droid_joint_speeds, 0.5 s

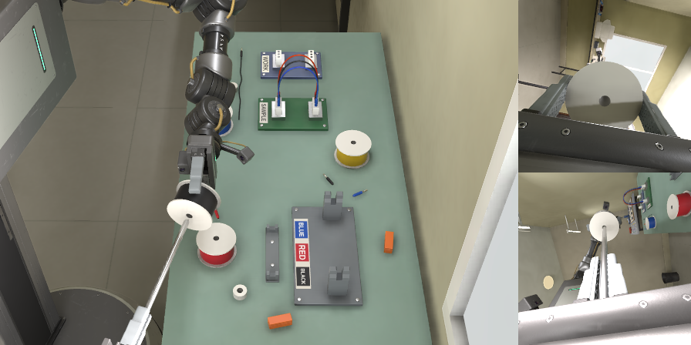R joints 54 64 -97 96 12 60 -31, 440 -242 279, 0 100 7, 0 7 -100, 10. L joints 57 42 -99 118 13 0 -37, 446 3 297, 25 -96 -7, 0 -7 100, 86. Torso joints 854. Base. Camera 822 -816 1358, -20 64 -74, 95 30 0

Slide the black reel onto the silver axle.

[0.00, 0.00, 0.00, 0.00, 0.00, 0.00, 0.00, 1.00, 0.00, -0.21, -0.02, -0.07, 0.03, -0.14, -0.01, 0.30, -0.001, 0.000, 0.000, 0.000]
